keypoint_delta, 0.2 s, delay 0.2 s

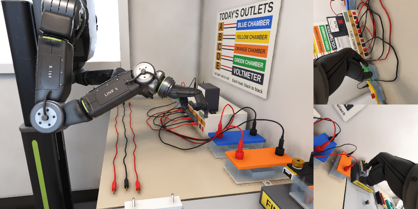R 127 223 599, 41 86 -30, 89 -45 -7, 9, tips 13 24 104, 13 54 106, 5 37 62, -8 34 56, -18 33 50. L -40 312 1138, 42 61 67, -82 -5 57, 9, tips 13 -25 104, 13 -54 106, 6 -37 62, -8 -34 56, -18 -33 50. Base. Camera 410, 0 30 95, 100 0 0

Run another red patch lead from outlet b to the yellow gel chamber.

R420554509461480435473486442t500500500i500500500m500500500r500500500l500500500 L470505556443500514443498535t500500500i500499500m500501500r500500500l499500499 B500500500
